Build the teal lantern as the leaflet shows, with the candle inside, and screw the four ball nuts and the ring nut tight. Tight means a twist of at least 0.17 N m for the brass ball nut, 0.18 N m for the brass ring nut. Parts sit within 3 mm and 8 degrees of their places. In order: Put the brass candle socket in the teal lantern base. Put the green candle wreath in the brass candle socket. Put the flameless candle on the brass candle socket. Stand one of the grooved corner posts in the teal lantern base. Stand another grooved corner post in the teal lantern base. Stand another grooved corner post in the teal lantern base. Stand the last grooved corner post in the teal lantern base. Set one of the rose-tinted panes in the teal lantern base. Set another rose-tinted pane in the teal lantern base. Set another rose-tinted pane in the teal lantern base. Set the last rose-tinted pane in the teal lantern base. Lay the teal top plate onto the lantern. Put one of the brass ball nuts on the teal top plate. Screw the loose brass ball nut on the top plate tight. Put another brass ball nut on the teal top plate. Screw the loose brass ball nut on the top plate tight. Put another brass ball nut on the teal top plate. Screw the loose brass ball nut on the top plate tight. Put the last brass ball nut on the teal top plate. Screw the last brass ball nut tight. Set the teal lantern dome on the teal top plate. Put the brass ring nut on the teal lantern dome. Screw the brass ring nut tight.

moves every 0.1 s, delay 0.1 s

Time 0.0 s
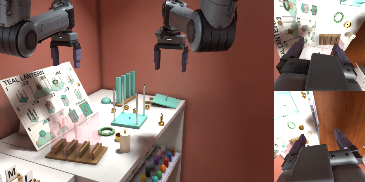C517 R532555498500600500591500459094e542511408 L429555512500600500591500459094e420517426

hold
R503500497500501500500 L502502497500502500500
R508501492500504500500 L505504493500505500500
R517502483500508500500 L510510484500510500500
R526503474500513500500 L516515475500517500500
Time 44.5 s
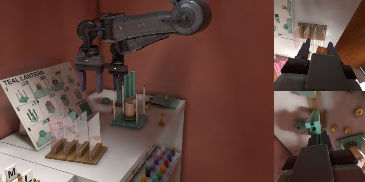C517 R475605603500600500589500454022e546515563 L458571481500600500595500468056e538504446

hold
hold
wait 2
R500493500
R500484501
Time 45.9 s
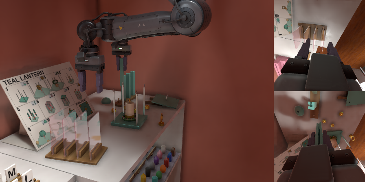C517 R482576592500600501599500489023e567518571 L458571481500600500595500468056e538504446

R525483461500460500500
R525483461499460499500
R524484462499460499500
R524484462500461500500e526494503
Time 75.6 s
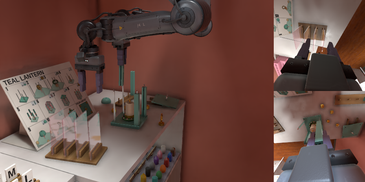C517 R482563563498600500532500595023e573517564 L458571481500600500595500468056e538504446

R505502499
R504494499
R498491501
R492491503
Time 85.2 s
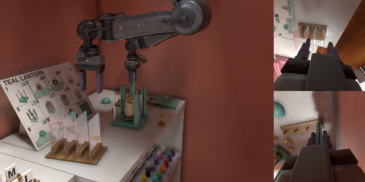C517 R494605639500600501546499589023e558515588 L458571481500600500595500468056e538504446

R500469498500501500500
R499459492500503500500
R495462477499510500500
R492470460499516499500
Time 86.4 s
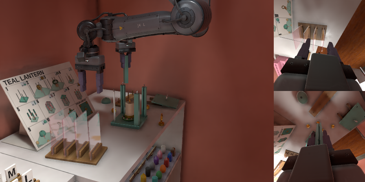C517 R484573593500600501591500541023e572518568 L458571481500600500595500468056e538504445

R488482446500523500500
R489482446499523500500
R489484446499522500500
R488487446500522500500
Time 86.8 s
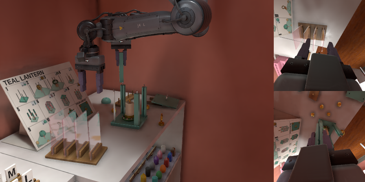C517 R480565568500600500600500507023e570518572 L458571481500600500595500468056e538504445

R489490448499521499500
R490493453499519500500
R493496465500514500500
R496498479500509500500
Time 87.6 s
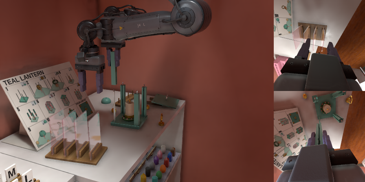C517 R474560540500600500595500468023e556517572 L458571481500600500595500468056e538504445

R500503496
R499506492499501500500
R499508494
R499509498
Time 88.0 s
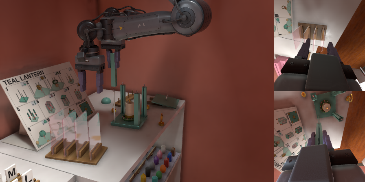C517 R474562537501600499594499467023e556517570 L458571481500600500595500468056e538504446

R500509500
R500507500
R500505501
hold
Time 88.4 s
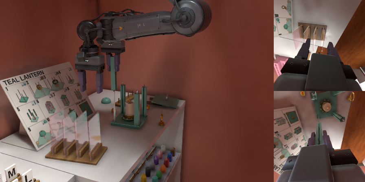C517 R474565537500600499594499467023e557517569 L458571481500600500595500468056e538504445

hold
hold
R500504500
R500510500
R500517499
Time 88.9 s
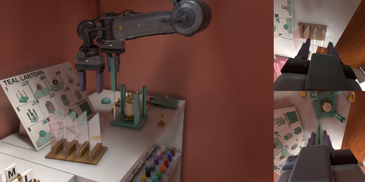C517 R474566537500600499594499467023e557517568 L458571481500600500595500468056e538504446

R500523500
R500529500
R500534500
R501536500
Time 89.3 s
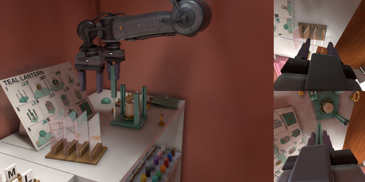C517 R474575537500600499594499467023e559517564 L458571481500600500595500468056e538504445

R500536500
R500536500
R500534500
R501529500e495499495
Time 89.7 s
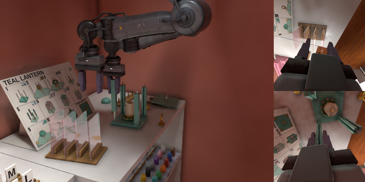C517 R474593537501600499594499467023e558517558 L458571481500600500595500468056e538504445

R501523500
R500516500
R500510500
hold
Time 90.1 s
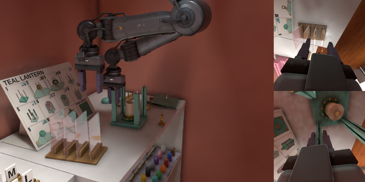C517 R474604537500600500594500467023e556516556 L458571481500600500595500468056e538504445

hold
R501502500500500500517
hold
hold
hold
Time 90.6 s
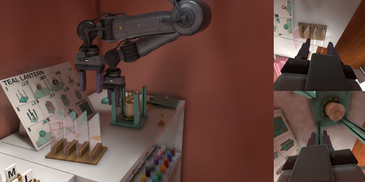C517 R474605537500600500594500467023e555516556 L458571481500600500595500468056e538504445

hold
R499499500
hold
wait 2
R500491500
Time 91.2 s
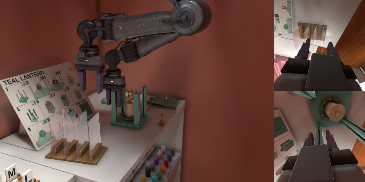C517 R474605537500600499594500467040e555516556 L458571481500600500595500468056e538504445

R500480500
R500465501
R501452501
R505448507501497500500
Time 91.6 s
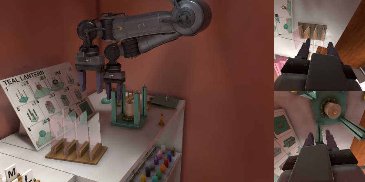C517 R474596537500600499594500467040e558517558 L458571481500600500595500468056e538504445

R511452516501493499500
R522469532500486499500
R531487544500480500500
R537496550500478499500
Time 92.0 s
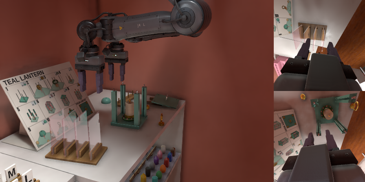C517 R477577542500600500597500475040e565518568 L458571481500600500595500468056e538504446

R537497551500478499500
R536497551500478500500
R536497550501477500500
R535497550501477500500
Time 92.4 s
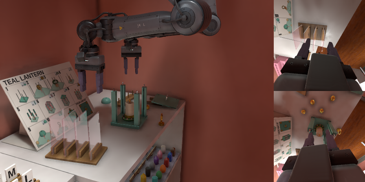C517 R495574568500600499599500513040e585516569 L458571481500600500595500468056e538504446

R535497551500478500500
R535497550500478500500
R535497549501478500500e498495466
R533497548501479499500
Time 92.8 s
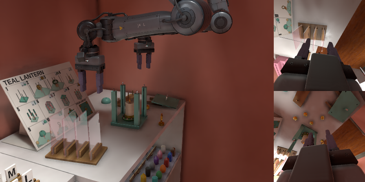C517 R511573590500600499589501546040e595513556 L458571481500600500595500468056e538504446

R531498544501480499500
R522498532500485500500
R513499520500491500500
R505500509
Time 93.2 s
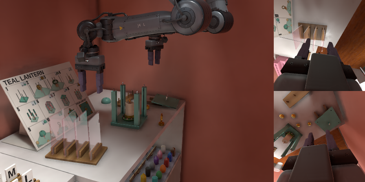C517 R524572609500600500572500569040e587512544 L458571481500600500595500468056e538504446

hold
R499500500
hold
hold
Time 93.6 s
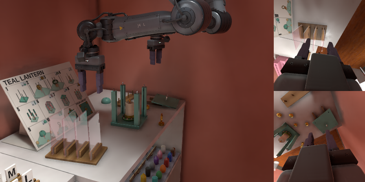C517 R526572611500600500570500572040e586513544 L458571481500600500595500468056e538504446

hold
R499500500
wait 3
B497497505
B490490519
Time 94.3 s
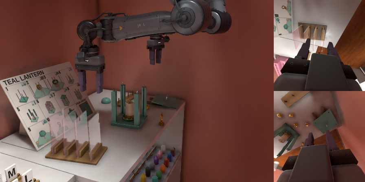C517 R525572611500600500570500572040e586513545 L458571481500600500595500468056e538504446

B482480536
B476473549
R501499501 B474471552
B477475545
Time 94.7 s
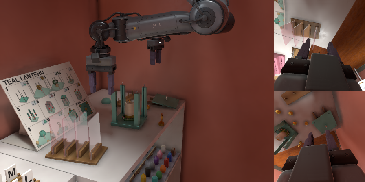C517 R526572612500600500562500578040e593513552 L472571476500600500597500477056e555504448

B485484531
B495494512
hold
hold
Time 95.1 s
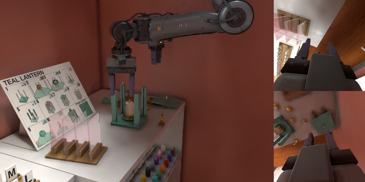C517 R527571612500600500554500584040e599513559 L486572472500600500599500487056e571504452

hold
hold
L499500500500500500476
L494503499500501500500
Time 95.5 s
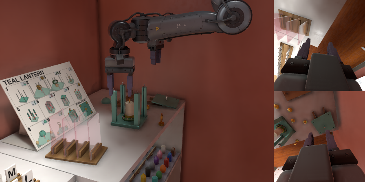C517 R526571612500600500555500584040e598513558 L485571472500600500599500487056e570504452

L487507498500502500500
L475512497500503500500
L465517495500504500500
L461519494500505500500
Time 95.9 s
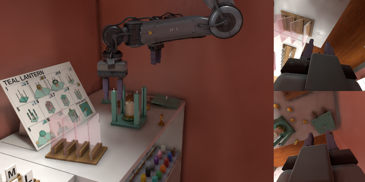C517 R526571612500600500555500584040e598513558 L477576470500600500599500483032e565508457

L463518494500505500500
L472513495500504501500
L483508497
L493504499
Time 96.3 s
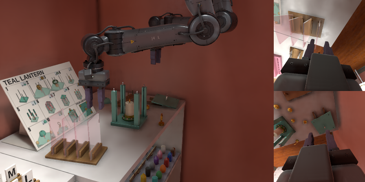C517 R526571612500600500555500584040e598513558 L463583468500600501597500477032e552514465

L497501500
hold
hold
L501507500
L501516500
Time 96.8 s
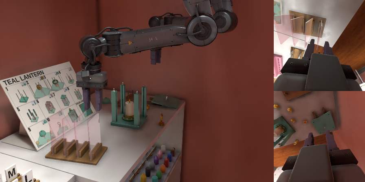C517 R526571612500600500555500584040e598513558 L461583468500600500597500477032e550514466

L500527500500501500500
L500536499
L500537500
L500533500
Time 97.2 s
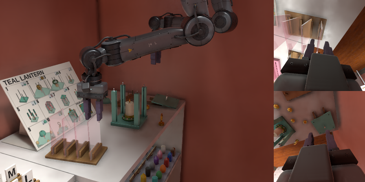C517 R526571612500600500555500584040e598513558 L462595467500600501597500476032e548515471

L500524500
L500514500500500500468
L500507500
hold
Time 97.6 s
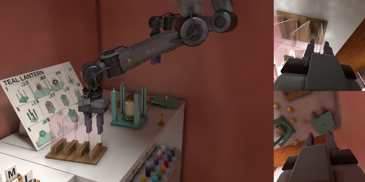C517 R526571612500600500555500584040e598513558 L462606468500600501597500476032e544515474

L500500500
hold
hold
hold
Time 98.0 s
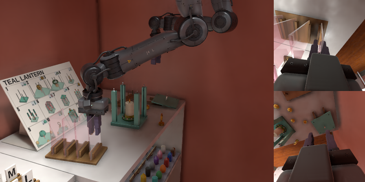C517 R526571612500600500555500584040e598513558 L462607468500600501597500476008e544515474

hold
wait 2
L500492500
L500481500
L500465499
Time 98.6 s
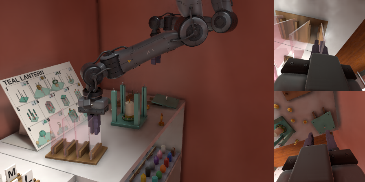C517 R526571612500600500555500584040e598513558 L462605468500600501597500476008e544515474

L500451499
L500443500
L500440501
L500441504
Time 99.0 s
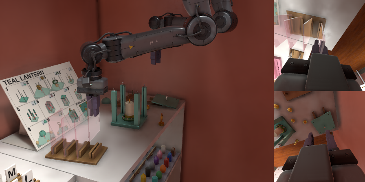C517 R526571612500600500555500584040e598513558 L462585468500600500597501476008e550514466

L502446510
L506463529500501499500
L510483548e485499471
L512494558500502500500e479501477
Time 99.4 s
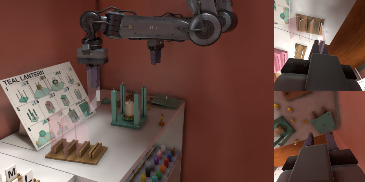C517 R526572612500600500555500584040e598513558 L463563474500600500597500475008e550513453

L513498560
L513499561501502499500
L512499561501502499500
L512499561501502500500
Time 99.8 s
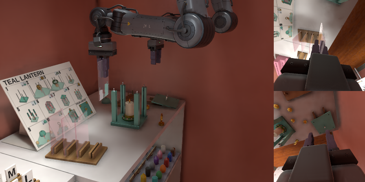C517 R526571612500600500555500584040e598513559 L468561497500600499596500473008e539515446

L513500561500502500500
L513500561500502500500
L512499561501502500500
L511499558501502500500
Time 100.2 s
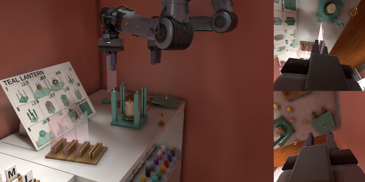C517 R526571612500600500555500584040e598513559 L474561527500600499595500470008e525517454

L510499553501502500500
L507503536
L504506518
L501505506
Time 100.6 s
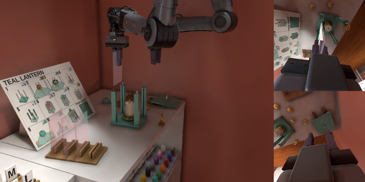C517 R526571612500600500555500584040e598513559 L478561548500600500595500467008e519517469

hold
hold
hold
L500503499
L499507499
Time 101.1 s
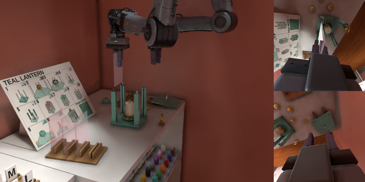C517 R526571612500600500555500584040e598513558 L478563550500600500595500467008e519517470

L499508499500499499500
L500507500
L501507500
L500507500
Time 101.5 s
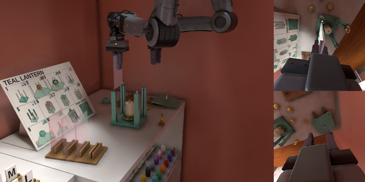C517 R526571612500600500555500584040e598513558 L478566550501600500595499468008e520517471

L500507500
L500506500
L500503500
hold
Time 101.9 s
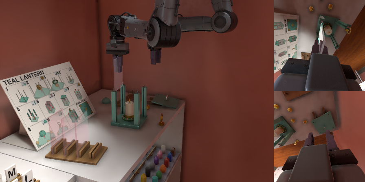C517 R526571612500600500555500584040e598513558 L478569550501600500595499468008e521517471

hold
L500507500
L500515500
L500525500
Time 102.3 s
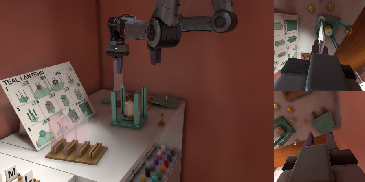C517 R526571612500600500555500584040e598513558 L478572550501600500595499468008e521517471

L500533500
L500537500
L500537500
L500537500e506499511
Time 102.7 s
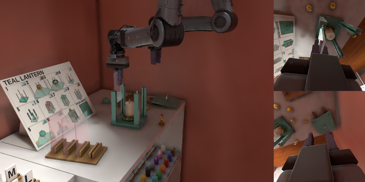C517 R526571612500600500555500584040e598513558 L478587550501600500595499468008e524517474

L500536500e505498512
L500530500e502498511
L500524500
L500517500
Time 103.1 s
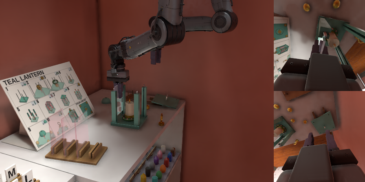C517 R526571612500600500555500584040e598513559 L478600550501600500595499468008e525517479

L500510500
L500505499
hold
hold
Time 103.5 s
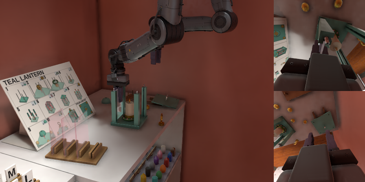C517 R526571612500600500555500584040e598513558 L478605550501600500595499468008e525516481

L500502500501500500516
hold
hold
hold
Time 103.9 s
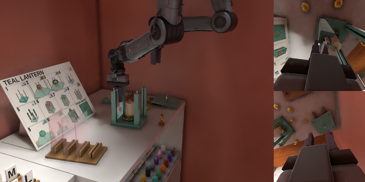C517 R526572612500600500555500584040e598513558 L478606550501600500595499468016e525516481

hold
hold
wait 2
L500491500
L500481500
